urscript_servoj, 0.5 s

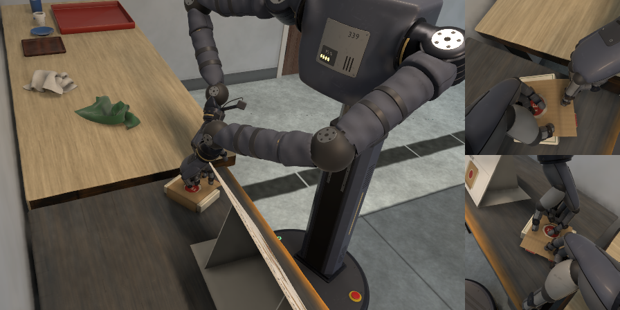R joints 34 76 -98 123 -23 -25 111, 299 -231 821, -6 33 -94, 98 20 0, 65, tips 15 -8 124, 15 101 125, 6 44 74, -10 40 66, -22 39 60. L joints 62 -6 -102 70 65 -51 35, 385 -190 828, -34 11 -93, -55 78 30, 17, tips 15 -24 124, 15 -67 125, 6 -44 74, -10 -41 66, -21 -39 59. Torso joints 788. Camera 1033 527 1639, -59 -55 -59, -72 69 7
servoj([0.5911, 1.3338, -1.7107, 2.1425, -0.3935, -0.4371, 1.9377]) # right
rq_move(81) # right
set_thumb([0.015, -0.008, 0.124]) # right
set_index([0.015, 0.101, 0.125]) # right
set_middle([0.006, 0.044, 0.074]) # right
set_ring([-0.010, 0.040, 0.066]) # right
set_little([-0.022, 0.039, 0.060]) # right
servoj([1.0877, -0.1121, -1.7882, 1.2271, 1.1394, -0.8866, 0.6068]) # left
rq_move(211) # left
set_thumb([0.015, -0.024, 0.124]) # left
set_index([0.015, -0.067, 0.125]) # left
set_middle([0.006, -0.044, 0.074]) # left
set_ring([-0.010, -0.041, 0.066]) # left
set_little([-0.021, -0.039, 0.059]) # left
set_torso([0.788])

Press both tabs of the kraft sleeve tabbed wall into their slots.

servoj([0.6512, 1.2915, -1.7692, 2.0937, -0.2900, -0.4227, 1.8779]) # right
rq_move(83) # right
set_little([-0.021, 0.039, 0.060]) # right
servoj([1.0790, -0.1159, -1.7938, 1.2174, 1.1492, -0.8904, 0.5972]) # left
rq_move(198) # left
set_index([0.015, -0.078, 0.127]) # left
set_little([-0.022, -0.039, 0.060]) # left
set_torso([0.786])
